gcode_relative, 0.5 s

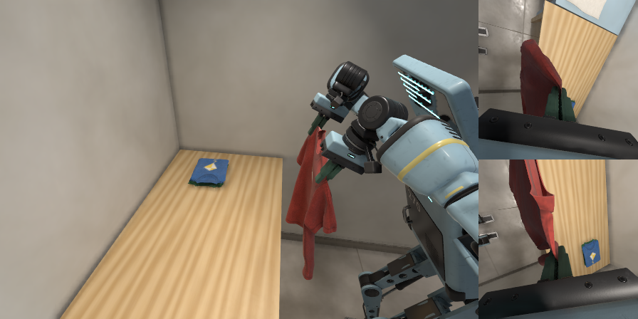R 489 -112 1266, 42 8 -91, 91 0 42, 3. L 494 157 1263, 42 -9 -90, 91 1 42, 3. Base. Camera 634 699 1650, 12 -84 -54, -99 -14 1

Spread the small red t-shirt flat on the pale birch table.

T1 G91 G1 X0.0 Y0.0 Z0.0 A0.0 B0.0 C0.0 S5.8
T2 G91 G1 X0.0 Y-0.5 Z0.0 A0.0 B0.0 C0.0 S0.0
M100 (base) 0.1 0.1 0.0
